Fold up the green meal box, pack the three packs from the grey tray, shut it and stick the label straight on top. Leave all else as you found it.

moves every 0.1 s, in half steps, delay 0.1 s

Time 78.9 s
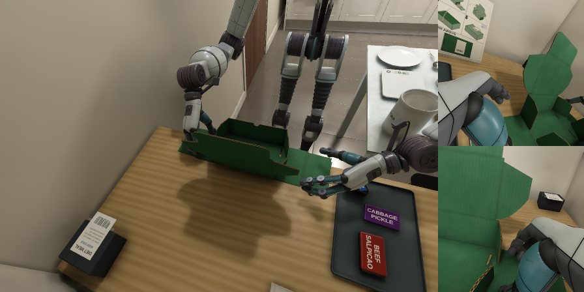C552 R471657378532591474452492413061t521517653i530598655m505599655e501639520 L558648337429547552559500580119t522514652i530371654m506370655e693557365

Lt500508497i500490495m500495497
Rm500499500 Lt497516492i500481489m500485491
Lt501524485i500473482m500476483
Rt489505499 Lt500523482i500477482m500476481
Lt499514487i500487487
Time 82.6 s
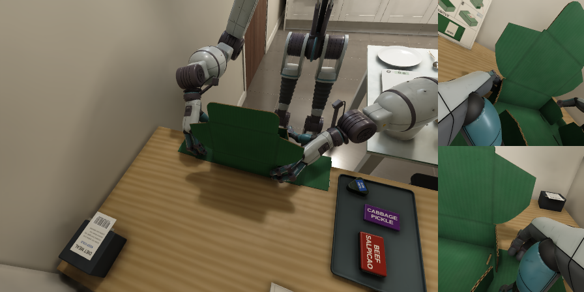C552 R470657378532591475453493412059t520519653i530598655m506598655e499639519 L534654360417541538542500591119t521544630i530340631m506340631e695608396

Rt494505499m499499501
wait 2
Rt495504500 L498502492t500498502i500501501m500502503
Rm499500501 L500502485500498500500t500494505m500506506
L501500483t500491509i500501500m500509508
L502502485500498500500t500489510m500511509
R502536499t495503499 L500500487500498500500t500489509m500500499
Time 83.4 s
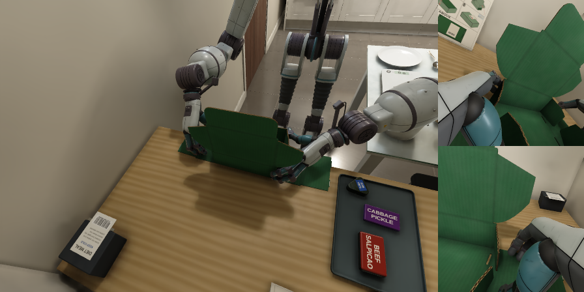C552 R470657378532591475453493412059t520519654i530598655m506598655e499639519 L534654358416541537541501591119t521538636i530342632m506346638e695607396

Rt496503499 L498502492t501493506i500501501m500500499
L496502493t501497501i500504503m500501499
Rm499500501 L497500490500498500500t500501497i500503502m500502501
Rt496503500 L499500488502496499500t500503496
L499500490
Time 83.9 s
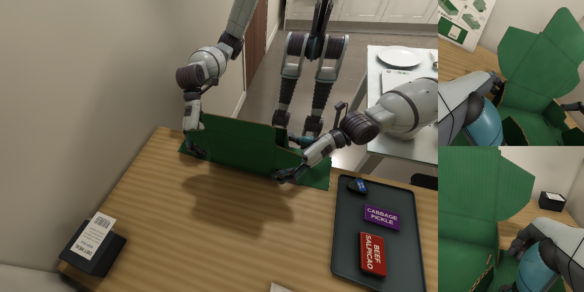C552 R470657378532591475453493412059t520519653i530598655m506598654e499639519 L534653357416540536540501592119t521531641i530345633m506348639e695608396

Rt497502500 L498502492t500501500i500500501m500501501
Lt500499501i500501501
Lt500498501
Rm498501501 Lt500497502i500503502m500501501
hold
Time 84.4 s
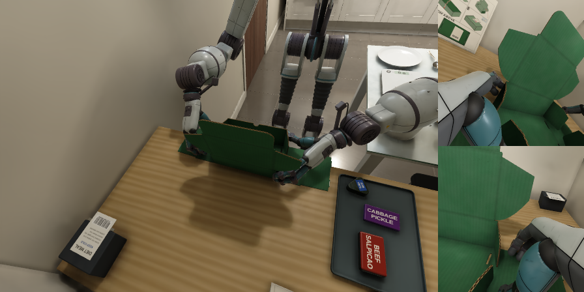C552 R470657378532591475453493412059t521519653i530598655m506598654e499639519 L535653356416540535539500592119t521532640i530345634m506349639e695608396

Rt497501500
Lm500501500
Rt498501500 Lt500498502i500502501m500502501
Lt500497502
Lt500496502i500503502
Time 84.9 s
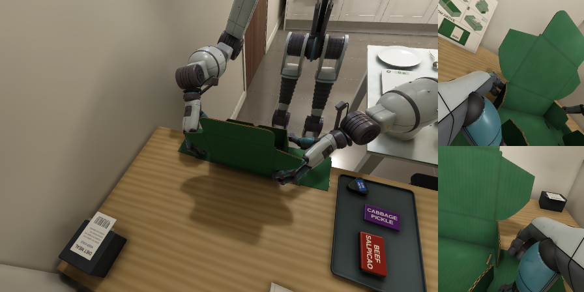C552 R470657378532591476454493412059t521519653i530598655m506598654e499639519 L535653356416540535539500592119t522530642i530347635m506351641e695608396

Rt498500500 Lt499496502i500504502m500502501
Lt499496502i500505503m500502501
L501502496t499495502i500505503m500503502
Rt498500501 Lt500495503i500504503
Lt500494502i500504502m500503501
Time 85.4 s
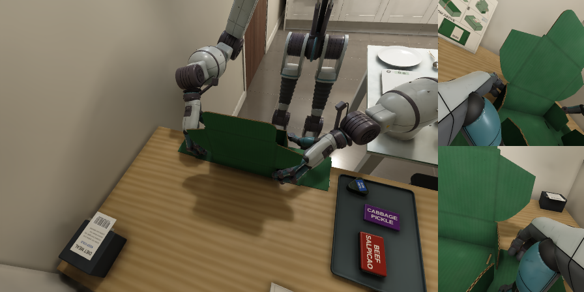C552 R470657378532591475454493412059t521518653i530598655m506598654e499639519 L535653355416540535538500592119t521524645i530352638m506354642e696608396

Rt499500501 L497504497t501494502i500504502m500503501
Lt501493502i500505503m500503502
Rt499499500 Lt500493502i499505503m500503502
Rm498502501 Lt500493502i499506503m500504502
Lt500492502i500506503m500505502
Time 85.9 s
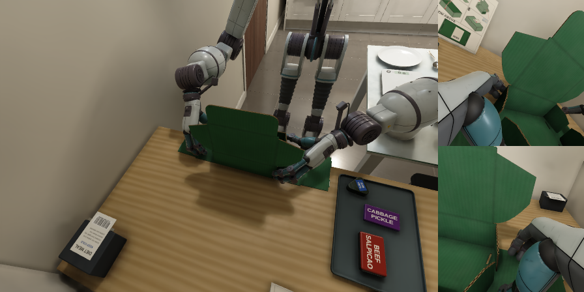C552 R470657378532591476454493412059t521519653i530598655m506598654e499639519 L535653355416540535538500592119t522517647i530357642m506358644e696608397

Lt500492502m500506503
Rt499499500 Lt499491502i500505503m500506503
Rt499498500 Lt499493502
Lt499495502i500503503m500506503
Rt499498501 Lt499498501i500502501m500505502
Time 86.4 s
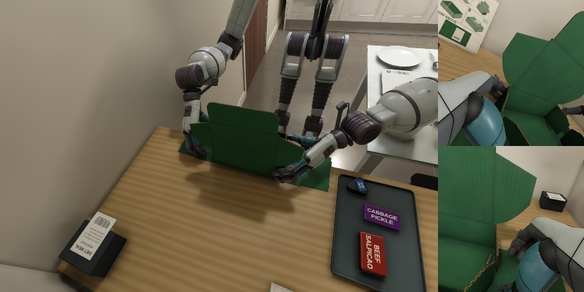C552 R470657378532591476454493412059t521518653i530598655m506598654e499639519 L535653355415540534538501593119t522517648i530358643m506359646e696609398

Rm498502502 L494504500t499499501i500501501m500505503
L488504501502504499500t499500500i500499500m500504502
L485504505502506499500t499502499i500498500m500503502
Rm498503502 L483504505t500503498i500498499m500502501
Lt500504499i500499500
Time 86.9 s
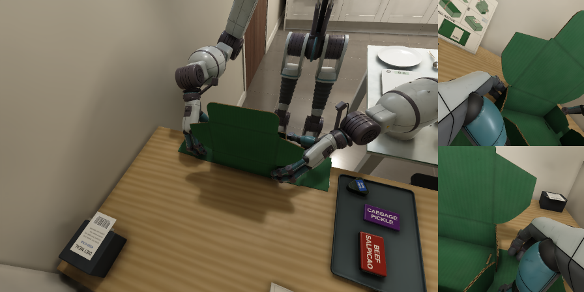C552 R470657377532592476454493412059t521518654i530598655m506598654e499639519 L534653356416540536539500592119t521520647i530356643m506358647e694608396

Rt499497500 Lt501503499m500501500
Li500499500
Rt500497500 Lt500501499
Rm498504501
R502532501 Lt500501500
R502518501 Lt500500501
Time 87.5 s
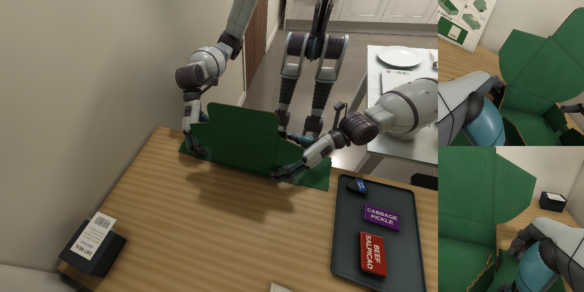C552 R470657377532591475454493412059t521518653i530598655m506598654e499639519 L533653356416540536540500592119t521524645i530355643m505357647e694607395

R504502501501500496500 Lt500499501
R506488505497500490500 Lt500498501
R509478508495500485500t500499500 Lt500497501i500501500
R514480511494500481500t500501500m501499500 Lm500502501
R520490511494498481500t500502500m502498499
